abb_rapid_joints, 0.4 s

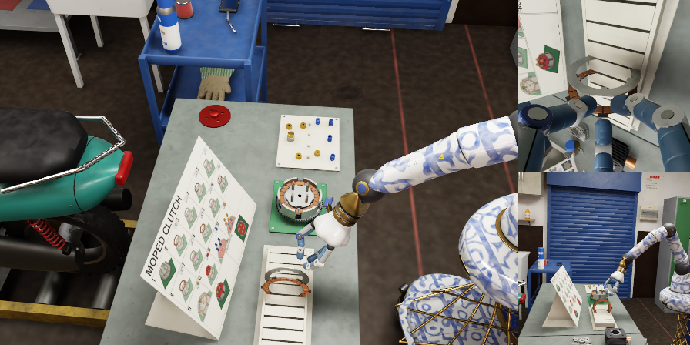R joints -18 32 -28 106 -114 -26 -19, 640 9 146, 53 14 -84, -68 66 -32, 17, tips 0 -16 147, 14 8 146, -15 8 146. Torso joints 506. Base. Camera 835 617 1212, -9 -64 -76, -99 15 -1
MoveAbsJ [-18.2,32.0,-27.6,106.2,-114.3,-25.7,-18.9], vmax, fine, tool0;
g_MoveTo 16.9;
Set_thumb [0.0,-16.4,146.6];
Set_index [14.4,7.8,146.3];
Set_middle [-14.5,8.1,146.4];
Set_torso [506.0];
Set_base [0.0,0.0,0.0];

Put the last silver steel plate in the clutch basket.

MoveAbsJ [-17.8,32.7,-27.1,106.0,-113.5,-25.2,-19.4], vmax, fine, tool0;
g_MoveTo 17.2;
Set_thumb [0.0,-16.1,146.1];
Set_index [15.0,7.8,146.1];
Set_middle [-15.0,8.2,146.4];
Set_base [0.0,0.1,0.0];
